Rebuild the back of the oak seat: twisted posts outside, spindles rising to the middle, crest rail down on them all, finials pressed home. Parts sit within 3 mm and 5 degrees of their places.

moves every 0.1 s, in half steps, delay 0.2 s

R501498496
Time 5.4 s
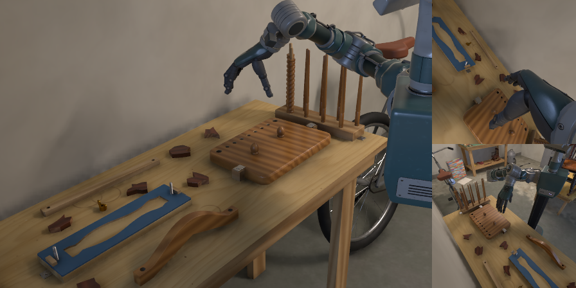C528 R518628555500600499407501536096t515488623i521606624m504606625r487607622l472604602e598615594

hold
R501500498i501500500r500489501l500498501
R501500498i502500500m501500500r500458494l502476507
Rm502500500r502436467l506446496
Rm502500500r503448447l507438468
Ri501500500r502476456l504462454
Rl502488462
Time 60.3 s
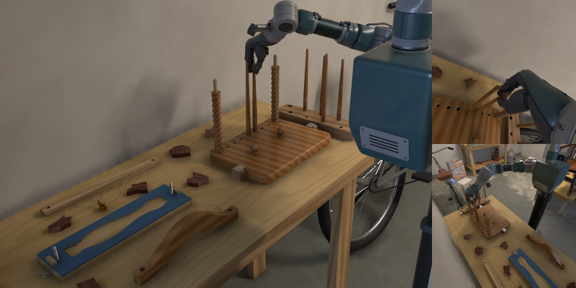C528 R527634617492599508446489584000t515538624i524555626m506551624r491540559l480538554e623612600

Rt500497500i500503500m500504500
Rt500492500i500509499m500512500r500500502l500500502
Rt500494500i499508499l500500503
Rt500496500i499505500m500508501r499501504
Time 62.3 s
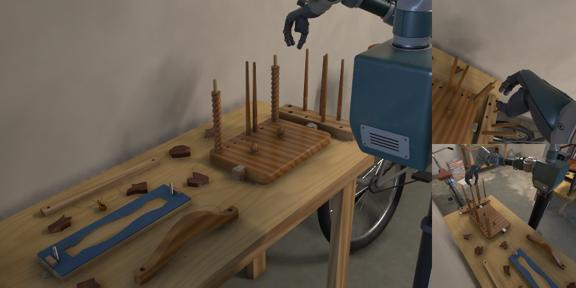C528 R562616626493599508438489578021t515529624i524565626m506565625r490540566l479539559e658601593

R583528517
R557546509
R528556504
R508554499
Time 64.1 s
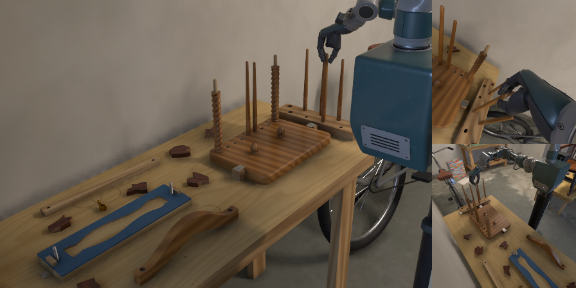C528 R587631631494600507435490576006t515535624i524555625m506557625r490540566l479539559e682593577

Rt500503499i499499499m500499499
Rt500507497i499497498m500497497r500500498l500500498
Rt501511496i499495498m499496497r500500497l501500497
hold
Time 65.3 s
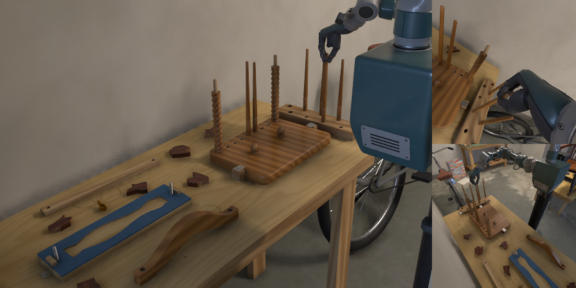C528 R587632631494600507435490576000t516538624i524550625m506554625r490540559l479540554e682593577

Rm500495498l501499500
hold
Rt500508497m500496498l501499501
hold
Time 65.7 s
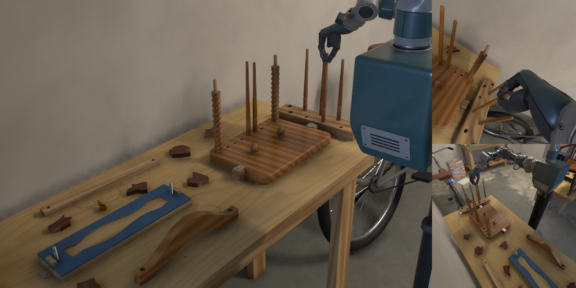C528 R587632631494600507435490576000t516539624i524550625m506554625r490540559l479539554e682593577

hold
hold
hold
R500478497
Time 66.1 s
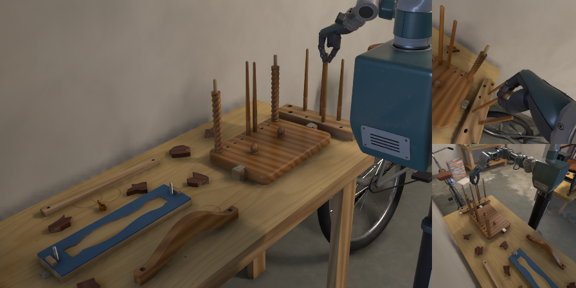C528 R587632631494600507435490576000t516539623i524551625m506554625r490540559l480538554e682593577

R498456496
R492436494
R480428487
R456434478
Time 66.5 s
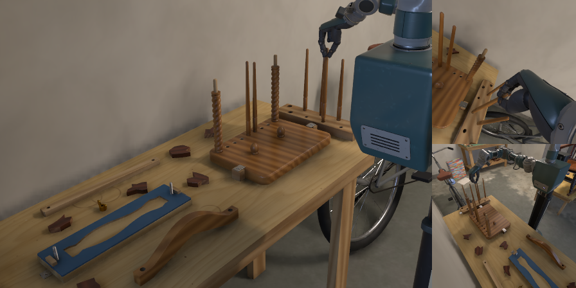C528 R587626631494600507435490576000t516539623i524551625m506554625r490540559l480538554e682593577

R432450467
R412472456
R404490450e419522551
R401498447
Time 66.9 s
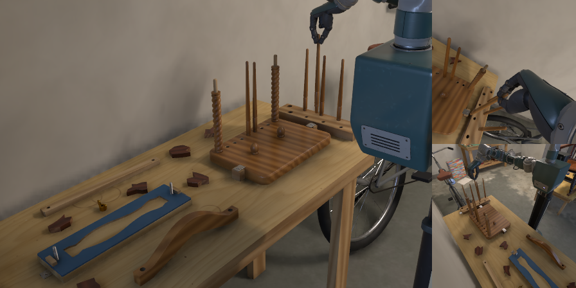C528 R576614627493600507435490576000t516539623i524551625m506555625r490540559l480538554e672598585

R404498447
R403500446
R403498446
R403498449e396504522
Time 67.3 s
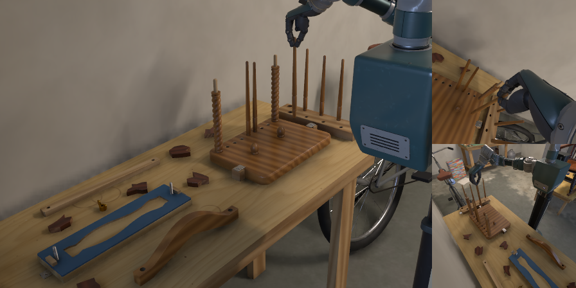C528 R556614616494600507435490576000t516539623i524551625m506555625r490540559l480538554e653602595

R403498452502500501500e399498515
R402500456
R403502462
R412508476
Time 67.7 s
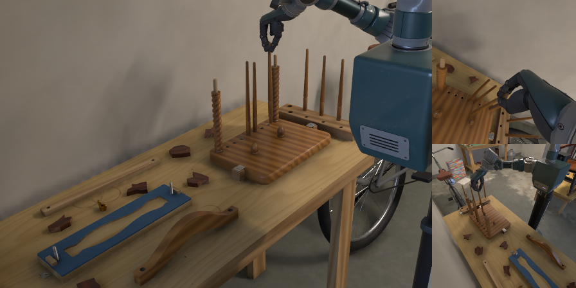C528 R535614606493599507435490576000t516539623i524551625m506555625r490540559l480538554e630603601

R426518490
R448528502
R468534508
R485530506
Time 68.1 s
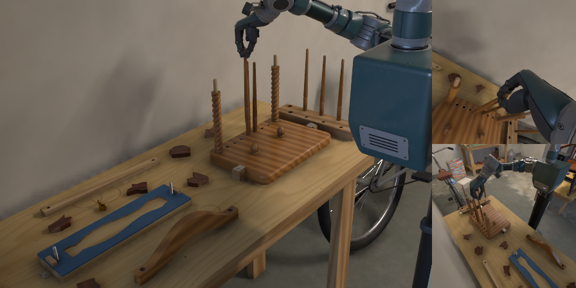C528 R518617603493600507435490576000t516539623i524551625m506555625r490540559l480538554e611604600

R494522501
R498514499
R500510497
hold
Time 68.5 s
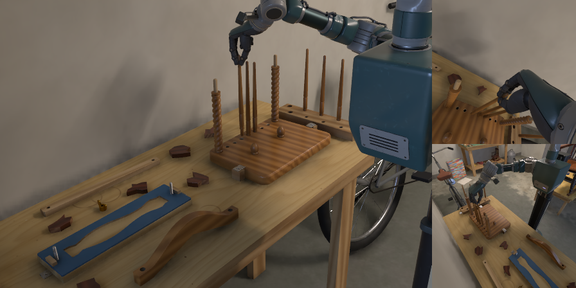C528 R515622604493599507435490576000t516539623i524551625m506555625r490540559l480538554e609607599

R501502496
hold
hold
hold
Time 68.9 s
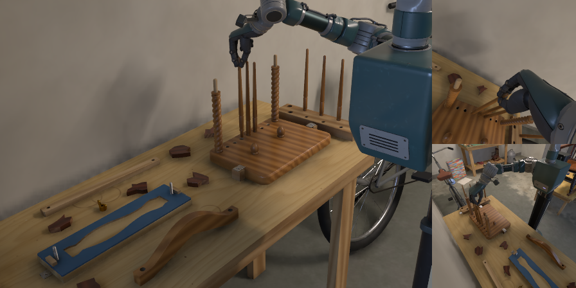C528 R515624604493599507435490576000t516539623i524551625m506555625r490540559l480538554e609608599

R498500499
R499502502
R498502503
R498502506
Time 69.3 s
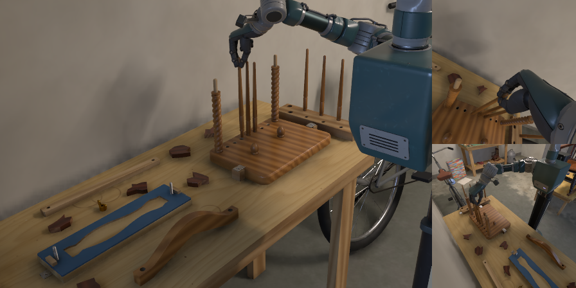C528 R514624605493599507435490576000t516539623i524551625m506555625r490540559l480538554e609608599

R498502506
R498502503
R500502500
R500506497
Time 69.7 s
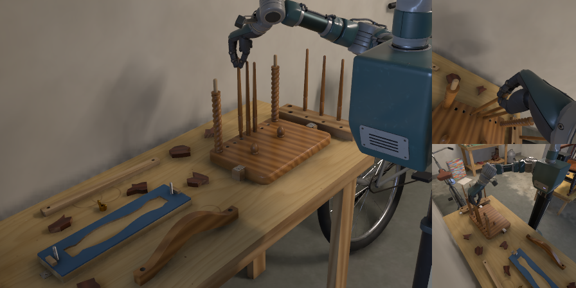C528 R514625606493599507435490576000t516539623i524551625m506555625r490540559l480538554e610608599

R500510497
R500510497
R501510496
R502510494502500501500
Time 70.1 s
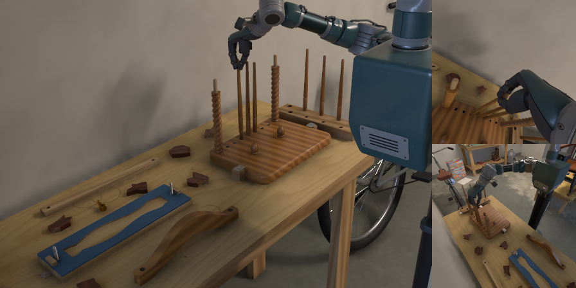C528 R514627607493599507435490576000t516539623i524551625m506555625r490540559l480538554e610609599

R503510492
R503510492503500500500e504500501
R502510491503500500500e504500501
R501510493e507504501
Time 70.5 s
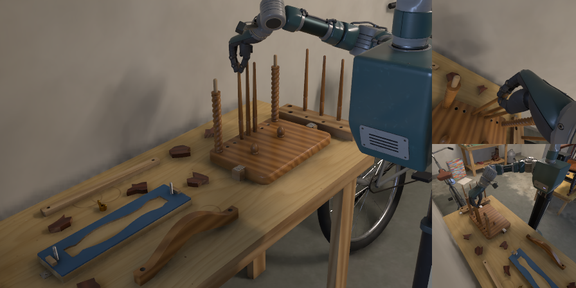C528 R514629606492599508435489576000t516539623i524551625m506555625r490540559l480538554e611611599

R501508493502500501500
R502510494
R502508494502500501500
hold
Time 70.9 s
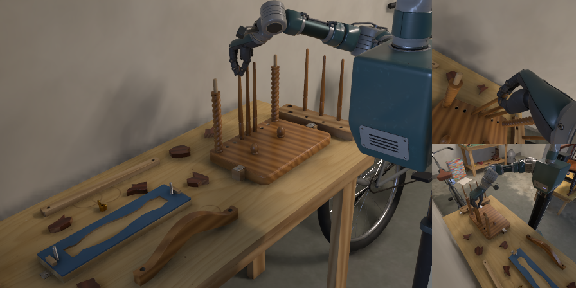C528 R514631605492599509435488575000t516539623i524551625m506555625r490540559l480538554e612611599

hold
hold
Rt500504499i499498500m500498499l499500500
Rt500499500i500499500m500499500l500500501
Ri500501500m500501500l501500500
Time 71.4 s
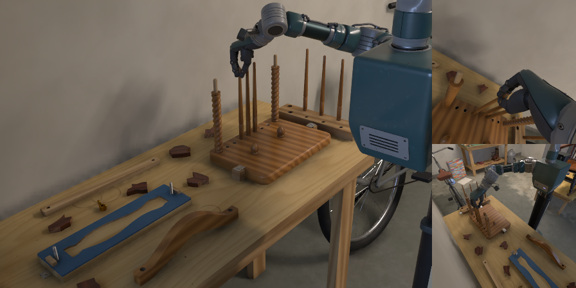C528 R515632605492599510436487575000t516539623i524551625m506555625r490540559l480538554e612612599

Rt500498500i500502500m500502500l501500500
Rt500498500i500503500m500503500
Rt500497500i500503500m500503500
Rt500492500i500512499m500509499r500500502l500500501
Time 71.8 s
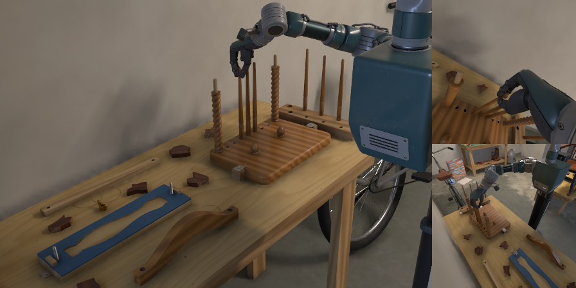C528 R515632605492599510435487575003t515537624i524552625m506557626r490540559l479538554e612612599

Ri500511500m500507500l500500502
Rt500496501m500505500r500501504l500501504
Rt500499501r500501504
R501490496r500500504l500501503
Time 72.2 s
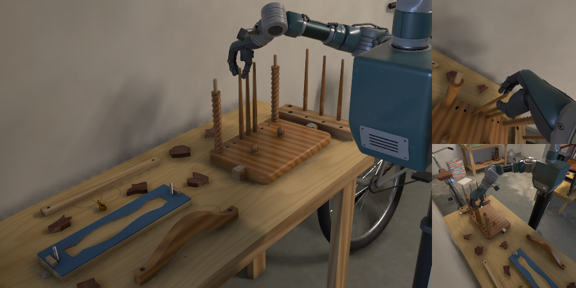C528 R515632605492599510435487575019t515529624i524563625m506564625r490540561l479538556e612612599

R501470496
R500450497
R501440498r500500501
R514442508
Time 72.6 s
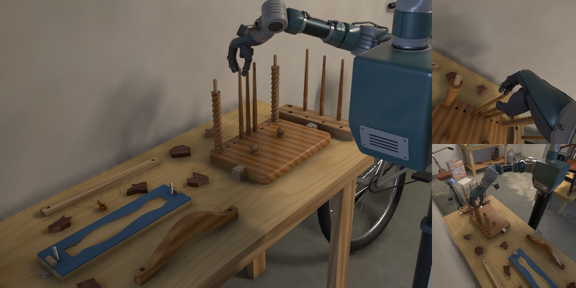C528 R515628605492599510435487575020t515529625i524564625m506565625r491540565l479539559e612611599

R533456526500502500500
R556472545500504500500
R572486557500506500500e572492506
R579492565500508500500e584492503
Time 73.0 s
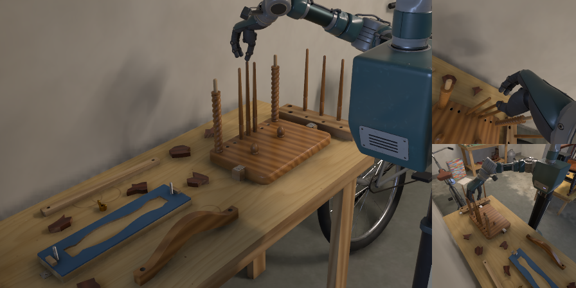C528 R519618609492599510436487576020t515529625i524564625m506565625r491540566l479539559e612606600

R582496567498508499500
R582498567498510499500
R582500567498512499500
R582498567500512500500
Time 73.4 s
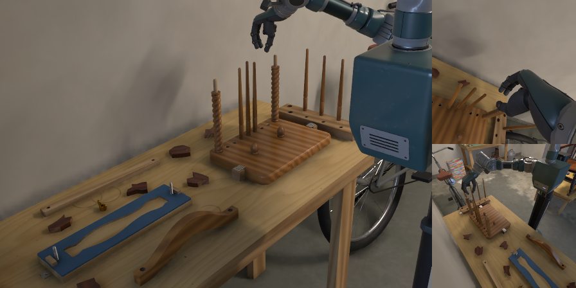C528 R536617623493599509440488579020t515529625i524564625m506565625r491540566l479539559e628604601

R583498569500510500500
R583500569498510499500
R582498567498510499500
R580504566501508498500
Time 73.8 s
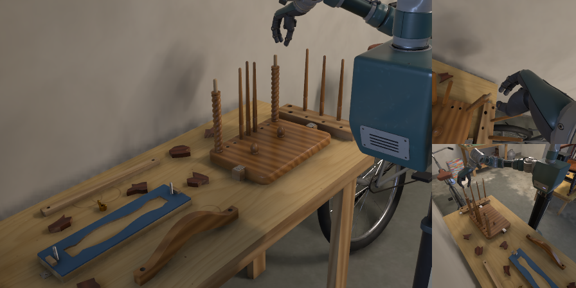C528 R553617638494599509447489584020t515529625i524564625m506565625r491540566l479539559e643604598

R579516565501506498500
R569534555
R550554540500502500500
R528564522
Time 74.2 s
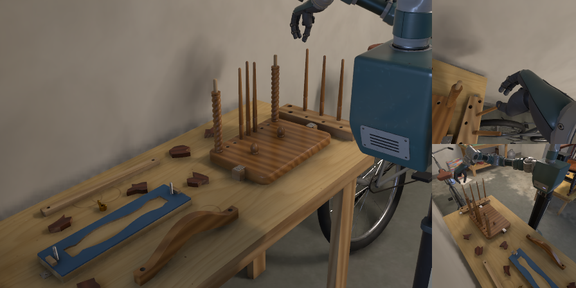C528 R570619653495599509451489587020t515529625i524564625m506565625r491540566l479539559e654603595

R511566506
R500554497e512502494
R499538494
R501520496
